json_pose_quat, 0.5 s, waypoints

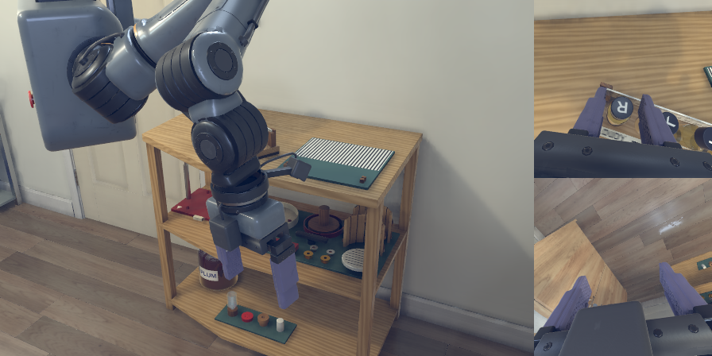R 151 -622 233, 13 -4 -99, -37 92 -9, 94. L 479 464 134, 65 24 -72, 34 -94 -1, 44. Base. Camera -54 -1152 659, 34 83 -44, 92 -39 -2
{"right": {"position": [0.151, -0.622, 0.233], "rotation": [0.062, -0.192, 0.979, -0.032], "gripper": 0.094}, "left": {"position": [0.479, 0.464, 0.134], "rotation": [0.069, -0.914, -0.160, -0.366], "gripper": 0.044}, "base": [0.000, 0.000, 0.000]}

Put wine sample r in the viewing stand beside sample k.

{"right": {"position": [0.151, -0.621, 0.233]}, "left": {"position": [0.445, 0.451, 0.217], "rotation": [0.067, -0.914, -0.159, -0.367], "gripper": 0.094}}
